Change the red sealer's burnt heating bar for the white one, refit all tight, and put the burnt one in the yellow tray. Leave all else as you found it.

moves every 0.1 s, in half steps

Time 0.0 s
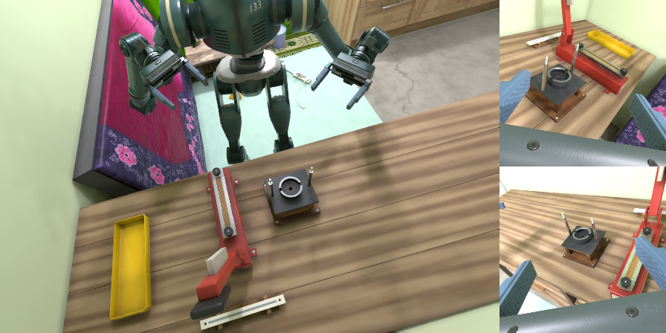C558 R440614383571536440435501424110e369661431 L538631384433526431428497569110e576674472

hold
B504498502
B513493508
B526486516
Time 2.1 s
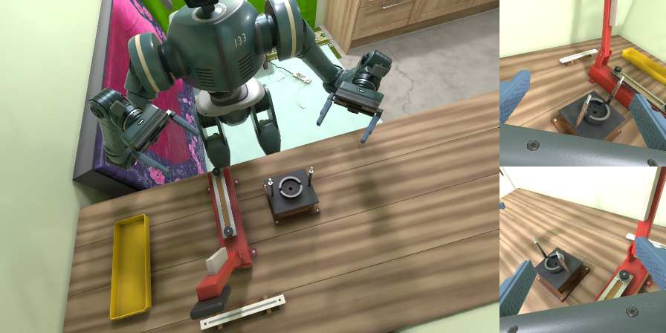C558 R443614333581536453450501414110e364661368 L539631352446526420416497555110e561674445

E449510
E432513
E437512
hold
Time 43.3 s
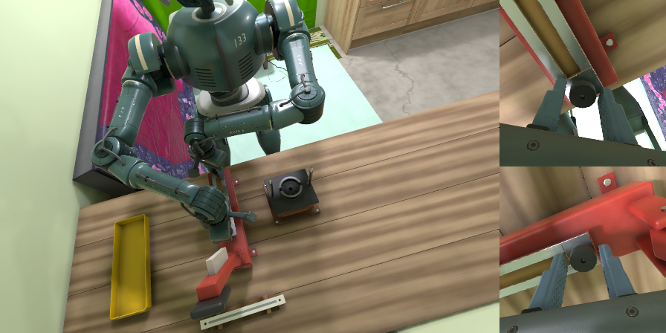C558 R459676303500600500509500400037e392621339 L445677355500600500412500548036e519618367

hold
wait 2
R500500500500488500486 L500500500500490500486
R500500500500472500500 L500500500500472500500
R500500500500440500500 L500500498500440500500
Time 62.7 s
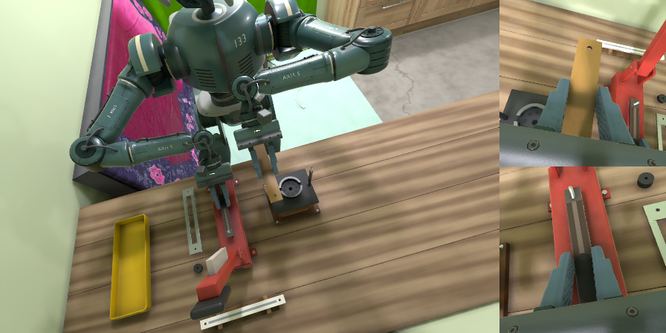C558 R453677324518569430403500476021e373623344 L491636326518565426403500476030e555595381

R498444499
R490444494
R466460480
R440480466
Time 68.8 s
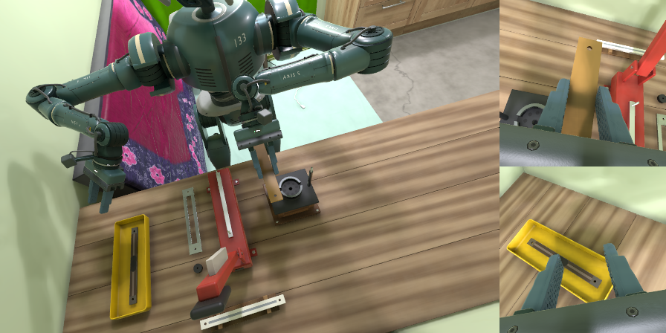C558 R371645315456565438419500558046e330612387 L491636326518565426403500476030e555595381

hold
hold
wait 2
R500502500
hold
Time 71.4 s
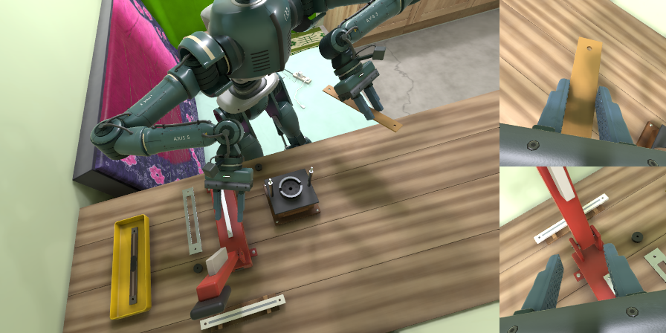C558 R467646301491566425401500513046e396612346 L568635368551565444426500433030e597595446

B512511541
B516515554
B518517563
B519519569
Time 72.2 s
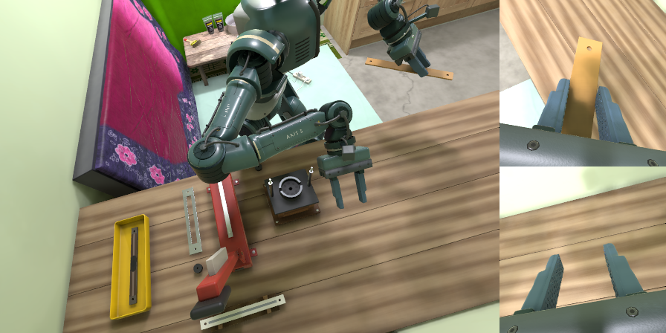C558 R545646309519566427403500475046e460612325 L614636409568565467456500410030e612595490

B512512545
B509508531
B504504515
R497500500
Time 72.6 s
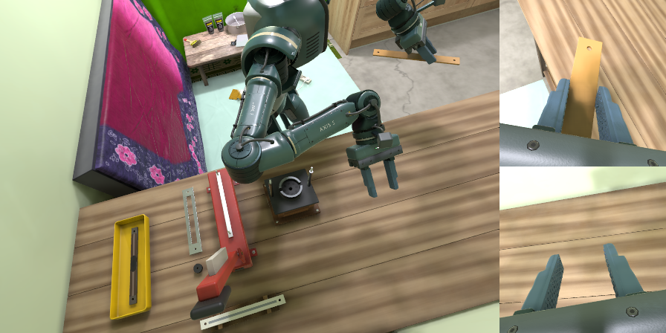C558 R561646315524566428405500467046e479612323 L622636420570565472463500407030e613595503

hold
hold
hold
hold
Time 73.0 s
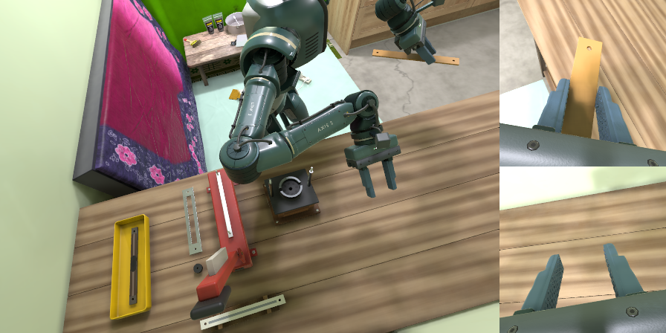C558 R560646315524566429405500468046e478612323 L621636419570565472463500407030e613595503

hold
R497500497500502500497
R483504480500508500497
R464510459498518499500
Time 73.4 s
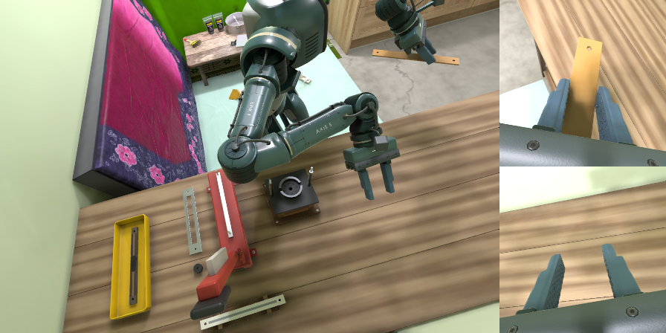C558 R558646312521565427404500472043e477612323 L621636419570565472463500407030e613595503

R444514439498526499500
R432516426497532500500
R426518421497536500500
R426518421497538500500
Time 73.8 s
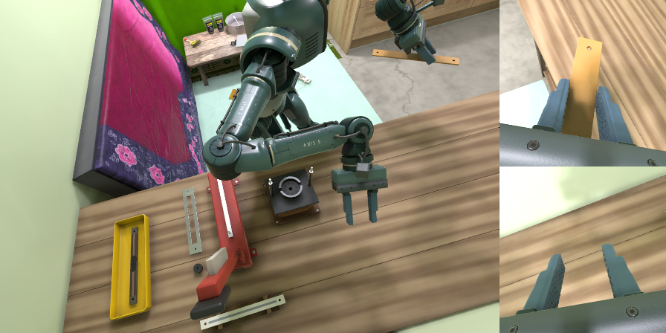C558 R545649298506564424400500493043e468612326 L621636419570565472463500407030e613595503

R426518421497536500500
R427518422497536500500
R426518423497536500500
R426518423497536500500
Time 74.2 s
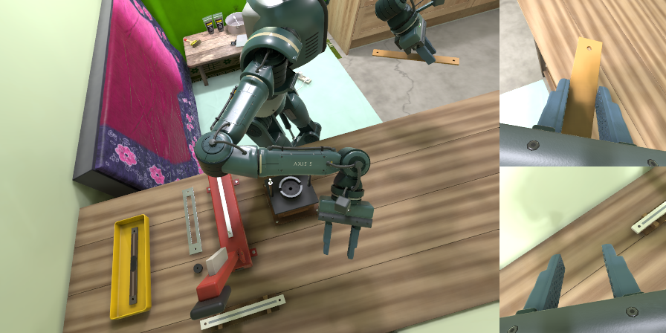C558 R529653280484563424402500521043e463612328 L621636419570565472463500407030e613595503

R426520426497536500500e497504500
R425520431499536502500e501506498
R423520436499536502500e503504497
R422522444497536500500e505500497
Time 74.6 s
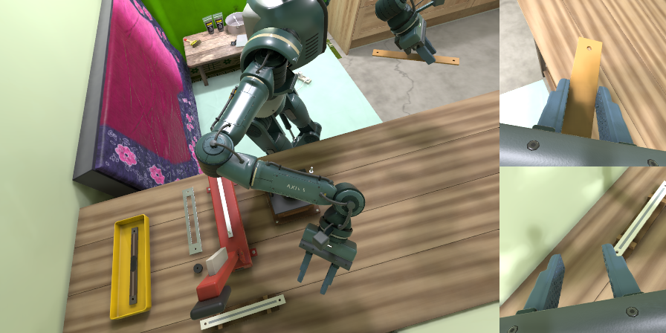C558 R510658263461562432413500550043e463613329 L621636419570565472463500407030e613595503

R421524451496536502500e507500495
R417526455497536503500e510500495
R418528461497536503500e511500493
R417528468497536503500e512502495
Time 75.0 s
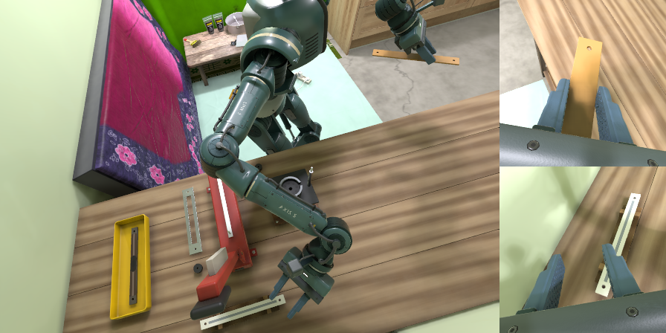C558 R492665253442560444430500572043e465613328 L621636419570565472463500407030e613595503

R414528474499534502500
R413530478499534502500
R414532484496534502500
R414532490497534503500
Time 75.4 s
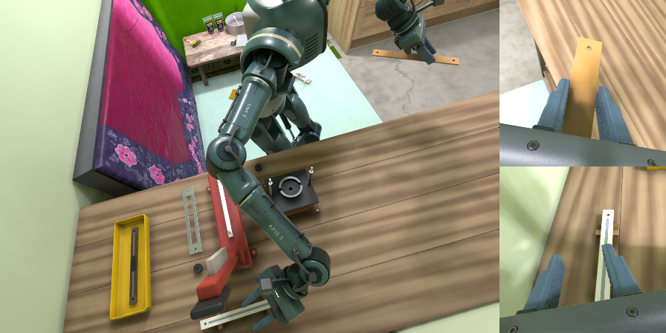C558 R473672249429558461452500588043e468613326 L621636419570565472463500407030e613595503

R416532494497534503500
R420532498497532503500
R436524501499524502500
R456516502502516501500
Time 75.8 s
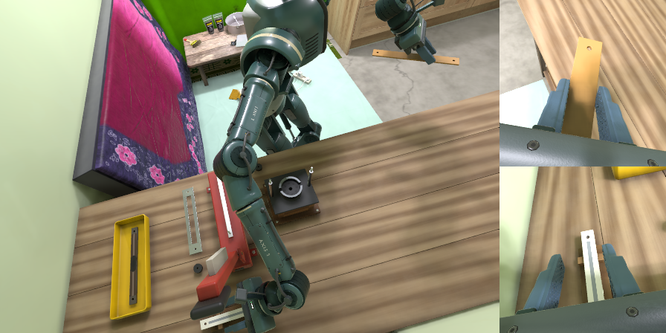C558 R457678248421556476472500596043e474615324 L621636419570565472463500407030e613595503

R477510502502508501500
hold
hold
R500498500
hold
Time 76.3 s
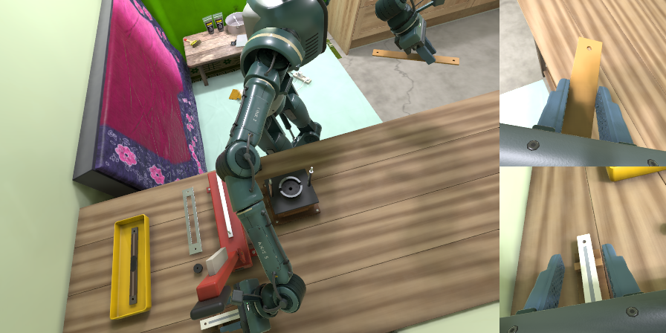C558 R456679248420556478474500596043e475616324 L621636419570565472463500407030e613595503

hold
hold
R497498500
hold
R500500500
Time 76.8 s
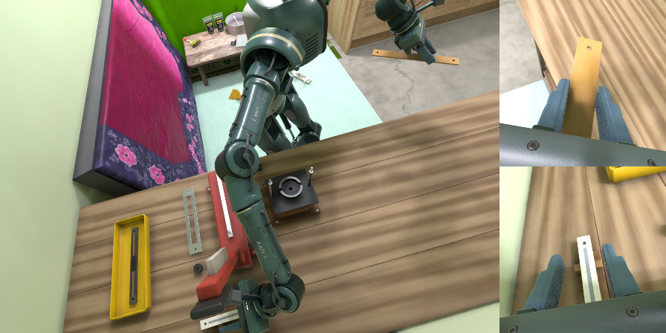C558 R455678248420556478474500596043e475616324 L621636419570565472463500407030e613595503

hold
hold
R503516500
R504532498
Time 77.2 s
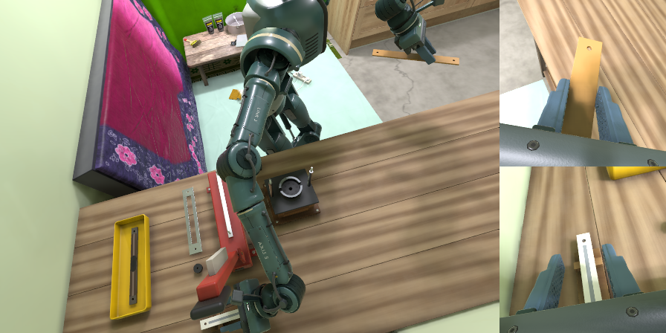C558 R456681248420556478474500596043e476617324 L621636419570565472463500407030e613595503

R506538500
R504538498498502499500
R503536500
R503532500500500500500
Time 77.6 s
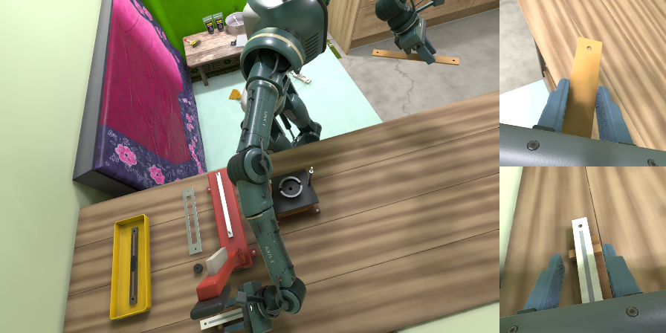C558 R456689248420556479475500597043e481620323 L621636419570565472463500407030e613595503

R500526500
R500522500
R500512500
hold
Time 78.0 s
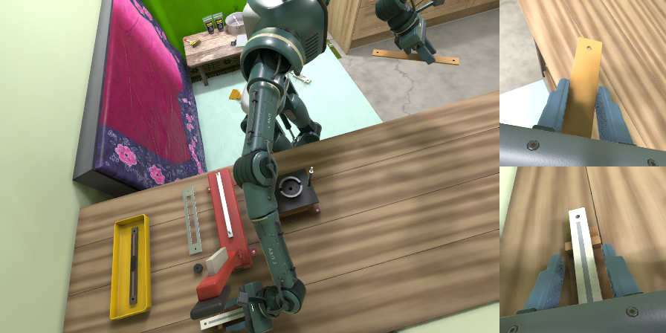C558 R456693248420556479474500597043e484623322 L621636419570565472463500407030e613595503

hold
hold
R500500500500500500470
hold
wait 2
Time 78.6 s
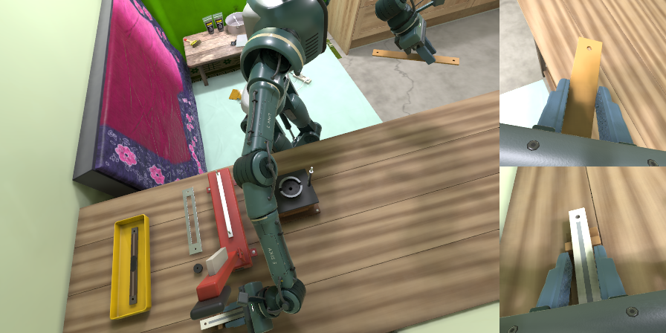C558 R456693248420556479474500597022e484623322 L621636419570565472463500407030e613595503

hold
hold
R500500500500498500491
hold
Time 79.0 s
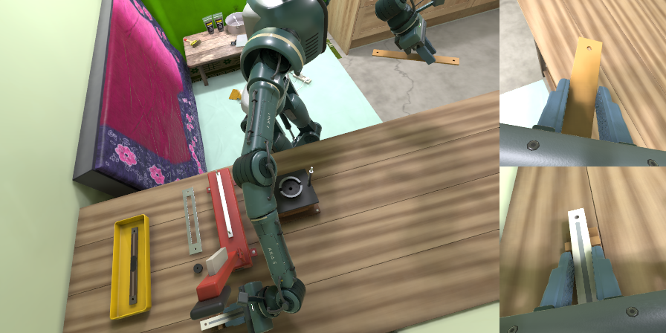C558 R456693248420556478474500596021e484623323 L621636419570565472463500407030e613595503

R500500500500500500500
hold
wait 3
R503478500
R509458502500498500500
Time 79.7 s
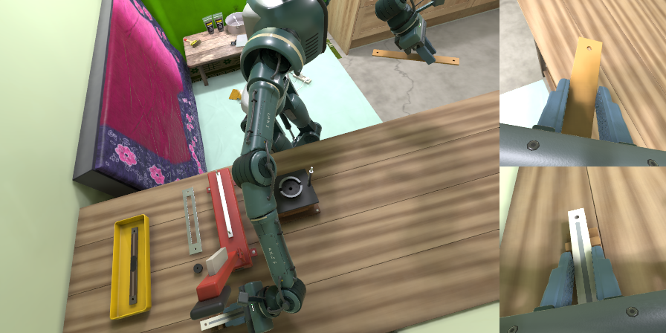C558 R457692248420556478474500597021e483622323 L621636419570565472463500407030e613595503

R534454506500488500500
R566460506501478498500
R590468509501472498500
R599474511501468498500
